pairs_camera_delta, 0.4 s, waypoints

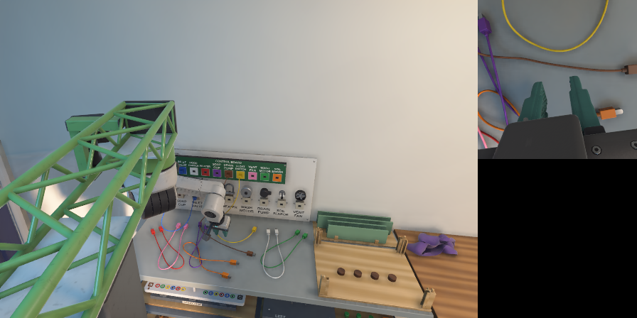R -76 319 1278, 10 62 78, 96 13 -23, 30. Base. Camera 930, 0 -91 -42

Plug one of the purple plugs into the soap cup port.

position x=-101 y=+1 z=+44 rotation rx=-6.8 ry=-5.0 rz=-1.8 | base forward=+0 left=+0 turn_left=+0.0
